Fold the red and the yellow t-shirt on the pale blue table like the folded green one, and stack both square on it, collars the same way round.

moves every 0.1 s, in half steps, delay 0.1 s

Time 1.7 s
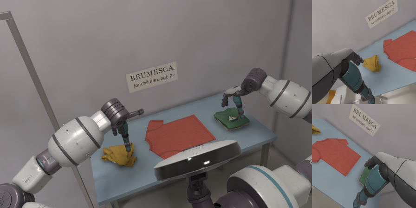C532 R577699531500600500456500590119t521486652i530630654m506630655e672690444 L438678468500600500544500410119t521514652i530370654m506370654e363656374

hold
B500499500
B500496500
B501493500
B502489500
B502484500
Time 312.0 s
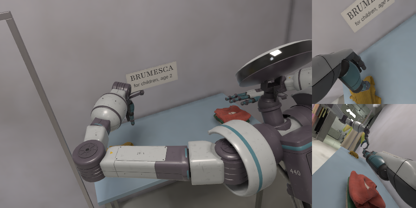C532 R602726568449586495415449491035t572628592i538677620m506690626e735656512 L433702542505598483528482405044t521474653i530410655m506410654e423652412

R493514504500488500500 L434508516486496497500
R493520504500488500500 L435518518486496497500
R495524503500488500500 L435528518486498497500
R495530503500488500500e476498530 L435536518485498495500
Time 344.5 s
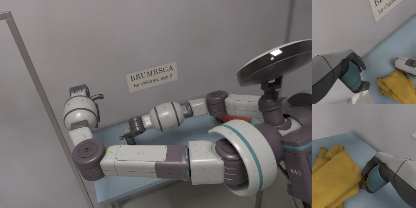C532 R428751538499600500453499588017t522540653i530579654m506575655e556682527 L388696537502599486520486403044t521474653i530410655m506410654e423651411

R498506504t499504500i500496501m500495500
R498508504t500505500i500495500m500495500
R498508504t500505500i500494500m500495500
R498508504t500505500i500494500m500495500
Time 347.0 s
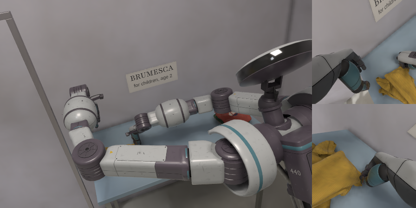C532 R437752545499600500453499588000t520553654i531562655m507559654e567682535 L388696537502599486520486403044t521474653i530410655m506410654e423652411

R532504517
R530504516
R524506511
R517504508
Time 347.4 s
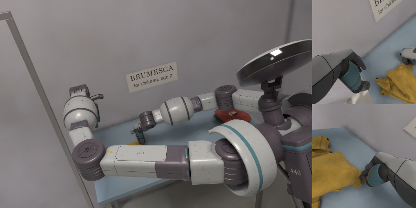C532 R443752548499600500453500588000t520553654i531562655m507560654e572682539 L388696537502599486520486403044t521474653i530410655m506410654e423651411

hold
hold
R501506502t505534484
hold
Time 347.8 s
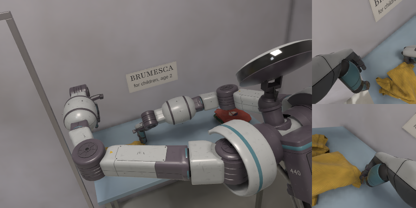C532 R445752548499600500453500588000t520553654i531562655m507560654e573682540 L388696537502599486520486403044t521474653i530410655m506410654e423651411

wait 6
R504494502
R505482504
R505474504
R504472502
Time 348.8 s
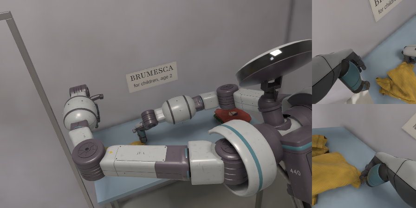C532 R445749549500600500453500588000t521553654i531563655m507560654e574681541 L387696537502599486520486403044t521474653i530410655m506410654e423651411

R504470502e503478508
R503472501
R501482502
hold
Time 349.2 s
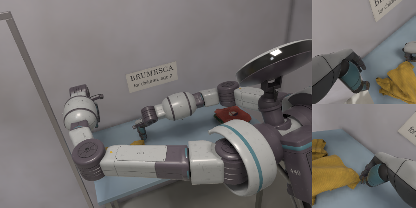C532 R446744549500600500453500588000t521553654i531563655m507560654e574677542 L387696537502599486520486403044t521474653i530410655m506410654e423651411

Rt501498500i499502500m499505501
R500500500
hold
Rt500500499
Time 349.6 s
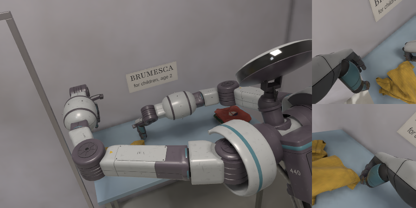C532 R446744549500600500453500588000t521551654i530566655m506563655e574677542 L387696537502599486520486403044t521474653i530410655m506410654e423651411

Rt501503498i500498499m500500499
Rt501502499i500499499
Rt501503499i500498499
hold
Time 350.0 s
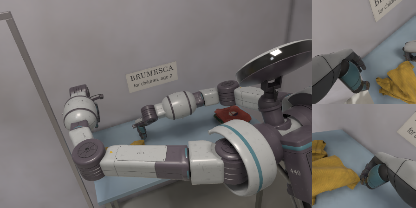C532 R446743549500600500453500588000t520551653i530565655m506564654e574677542 L387696537502599486520486403044t521474653i530410655m506410654e423651411

R497500499499502498500t501495501i500505501m500507501
R494498499497504499500t501480501i501517501m500517501
R493498500497506499500t501475501i501527501m500523501
R496498500497508499500t500475500i499521500m500524500
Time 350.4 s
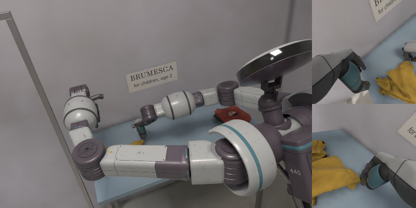C532 R445743549500600499454501589014t521541654i531575656m506575655e573677541 L387696537502599486520486403044t521474653i530410655m506410654e423651411

R494498499497508499500i499515499
R493498500497506499500
R493498500496506498500
R493498500496506498500m500501500
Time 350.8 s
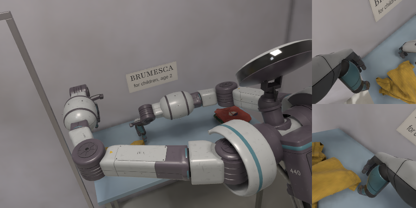C532 R444743549501600497459503591052t521522654i530594655m506595655e570678539 L388696537502599486520486403044t521474653i530410655m506410654e423651411

R493498500497506499500
R493500500499506498500
R494500499499506498500
R494498499497508499500
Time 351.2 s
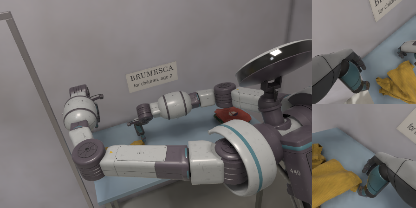C532 R443743549502600495463506593054t521521654i530595655m506595655e568677537 L387696537502599486520486403044t521474653i530410655m506410654e423651411

R494498499497508499500
R493498500497506499500
R494498502496506498500
R494498502496506498500
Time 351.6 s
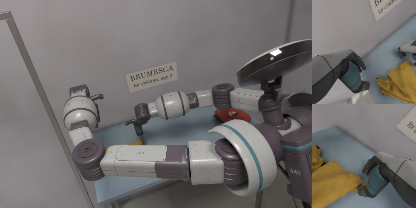C532 R441742549502600492468508594054t521521654i530595655m506595655e565677536 L387696537502599486520486403044t521474653i530410655m506410654e423651411

R493498500497506499500
R494498499497506499500
hold
R498500501
